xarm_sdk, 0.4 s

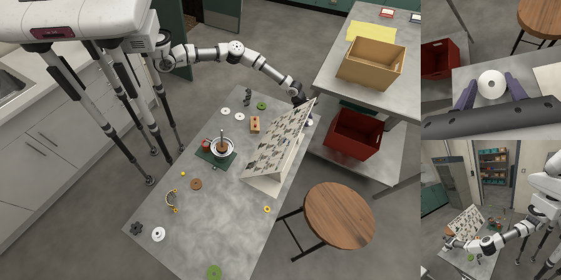R 1005 -151 17, 51 -35 -79, -55 -83 1, 57. Base. Camera 477 -847 928, -3 54 -84, 100 -2 -5
arm.set_servo_cartesian([1004.9, -151.3, 17.3, 179.1, -38.2, -33.0])
arm.set_gripper_position(440)
base.move(0.0, 0.0, 0.0)

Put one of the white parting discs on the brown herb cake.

arm.set_servo_cartesian([995.6, -144.6, 35.9, 179.3, -37.4, -34.4])
arm.set_gripper_position(374)
